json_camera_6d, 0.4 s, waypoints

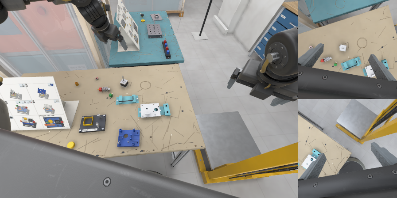R 307 -19 397, 31 29 91, 80 45 -41, 110. L -170 -276 671, 18 22 96, 90 36 -25, 110. Base. Head 14 55. Camera 1575, 0 -57 -82
{"right": {"position": [0.307, -0.019, 0.397], "rotation": [0.523, -0.847, 0.095, 0.795, 0.445, -0.411], "gripper": 0.110}, "left": {"position": [-0.170, -0.276, 0.671], "rotation": [0.406, -0.904, 0.135, 0.896, 0.364, -0.253], "gripper": 0.110}, "base": [0.000, 0.000, 0.000], "head": [0.251, 0.961]}

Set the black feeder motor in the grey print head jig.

{"right": {"position": [0.306, -0.019, 0.397], "rotation": [0.523, -0.847, 0.096, 0.795, 0.445, -0.411], "gripper": 0.110}, "left": {"position": [-0.170, -0.184, 0.804], "rotation": [0.405, -0.905, 0.133, 0.896, 0.363, -0.254], "gripper": 0.062}, "base": [0.000, 0.000, 0.000], "head": [0.252, 0.961]}
